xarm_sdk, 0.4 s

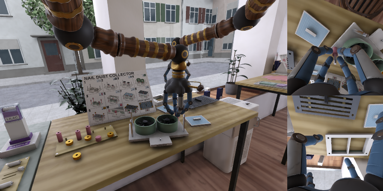R 779 -516 134, 0 0 -100, 68 73 0, 111, tips 0 -65 179, 146 0 158, 0 66 179, -146 0 158. L 480 -238 75, 2 0 -100, -86 51 -2, 27, tips 0 24 178, 23 0 178, 0 -23 179, -23 0 179. Base. Camera 8 219 378, 83 -47 -31, -51 -86 -6
right.set_servo_cartesian([779.3, -516.1, 133.9, 179.9, -0.1, 136.9])
right.set_gripper_position(485)
right.move_thumb(0.0, -65.5, 178.8)
right.move_index(145.9, 0.0, 157.6)
right.move_middle(0.0, 65.5, 178.7)
right.move_ring(-145.8, -0.1, 157.5)
left.set_servo_cartesian([479.8, -237.5, 75.4, -178.7, 0.6, -120.6])
left.set_gripper_position(118)
left.move_thumb(0.0, 23.6, 178.5)
left.move_index(23.2, -0.2, 178.3)
left.move_middle(0.4, -23.1, 178.6)
left.move_ring(-23.0, 0.1, 178.7)
base.move(0.0, 0.0, 0.0)

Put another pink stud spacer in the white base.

right.set_servo_cartesian([779.2, -516.2, 133.9, 179.9, -0.1, 136.9])
right.set_gripper_position(489)
right.move_thumb(0.0, -65.4, 178.8)
right.move_index(146.4, 0.0, 157.0)
right.move_middle(0.0, 66.1, 178.7)
right.move_ring(-146.1, -0.1, 157.5)
left.set_servo_cartesian([492.0, -208.6, 133.8, -178.8, 0.7, -120.6])
left.set_gripper_position(132)
left.move_thumb(0.0, 25.6, 178.5)
left.move_index(26.2, -0.2, 178.3)
left.move_middle(0.4, -26.1, 178.6)
left.move_ring(-26.0, 0.1, 178.7)
base.move(0.1, 0.0, 0.0)
